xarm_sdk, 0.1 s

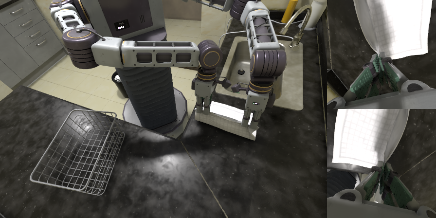R 590 140 850, 18 -13 -97, 68 -70 22, 3. L 719 260 851, 22 -11 -97, -67 70 -23, 3. Camera 950 -80 1408, -61 10 -78, 34 93 -14
right.set_servo_cartesian([590.3, 139.9, 850.4, 167.2, -2.1, 44.4])
right.set_gripper_position(26)
left.set_servo_cartesian([719.2, 260.1, 850.7, -166.7, 4.5, -135.2])
left.set_gripper_position(25)

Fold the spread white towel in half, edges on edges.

right.set_servo_cartesian([562.1, 167.3, 845.8, 161.3, -2.6, 44.7])
right.set_gripper_position(0)
left.set_servo_cartesian([691.9, 289.0, 846.6, -160.9, 4.1, -135.3])
left.set_gripper_position(0)
